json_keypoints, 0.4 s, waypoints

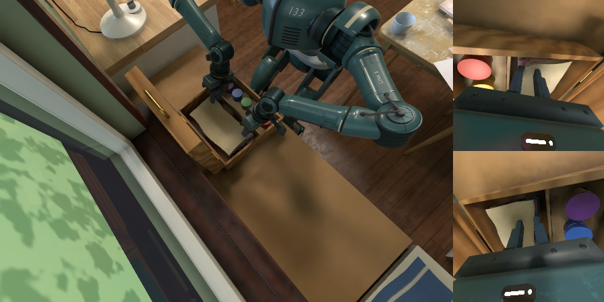R 412 -30 67, 31 -1 -95, -95 -2 -31, 22. L 411 164 61, 30 -21 -93, 95 0 31, 22. Base. Camera 641 439 829, -15 -33 -93, -77 63 -10
{"right": {"points": [375.4, -29.5, 181.6, 432.0, -30.2, 73.8, 392.4, -30.8, 61.0]}, "left": {"points": [375.3, 188.6, 172.4, 431.0, 163.7, 67.0, 391.5, 163.9, 54.2]}, "base": [0.0, 0.0, 0.000]}

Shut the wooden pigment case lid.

{"right": {"points": [398.3, -65.6, 274.0, 431.9, -60.9, 157.0, 390.5, -61.5, 152.6]}, "left": {"points": [377.6, 187.0, 213.0, 430.8, 163.7, 105.9, 391.0, 164.1, 94.1]}, "base": [0.0, 0.1, 0.000]}
